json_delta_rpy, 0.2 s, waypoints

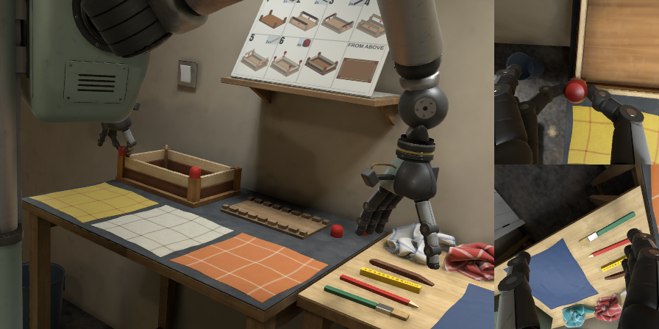R 508 -380 167, 0 0 -100, 0 100 0, 126, tips 0 -75 145, 23 74 147, 0 74 147, -23 74 147. L 300 601 107, 29 26 -92, 42 -90 -13, 23, tips 0 20 144, 23 -78 145, 0 -21 146, -23 -89 140. Base. Camera -138 -969 480, 48 85 -24, 88 -47 9

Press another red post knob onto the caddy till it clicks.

{"right": {"position": {"x": -0.2, "y": 0.0, "z": 0.4}, "rotation": {"roll": 0.0, "pitch": -0.1, "yaw": 0.0}}, "left": {"position": {"x": -0.4, "y": -0.2, "z": -0.2}, "rotation": {"roll": 0.1, "pitch": -0.1, "yaw": 0.0}, "grip": 0.07, "thumb": {"thumb_x": 0.0, "thumb_y": -30.1, "thumb_z": -15.0}, "index": {"index_x": 0.0, "index_y": -0.1, "index_z": -0.1}, "middle": {"middle_x": 0.0, "middle_y": 45.8, "middle_z": -29.7}, "ring": {"ring_x": 0.0, "ring_y": -0.2, "ring_z": 0.0}}, "base": {"forward": 0.0, "left": -0.1, "turn_left": 0.0}}
